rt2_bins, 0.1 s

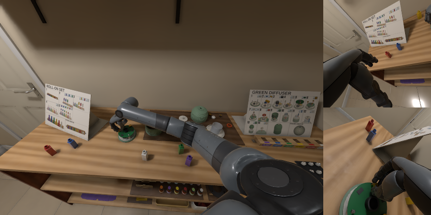R 668 9 62, -1 -1 -100, 54 84 -1, 9, tips 16 34 123, 25 59 125, 6 59 124, -13 40 60. L 427 428 292, -1 1 -100, -100 0 1, 96, tips 17 13 122, 29 -106 123, 6 -107 125, -18 -107 121. Base. Head -25 38. Camera 128 -37 612, 71 -33 -62, -43 -90 0

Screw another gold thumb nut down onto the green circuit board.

0 128 128 128 128 127 89 255 128 128 128 128 128 128 128 128 128 128 128 128 128 128 128 128 128 128 0 128 128 128 128 128 128 128 128 128 128 128 128 128 128 128 128 128
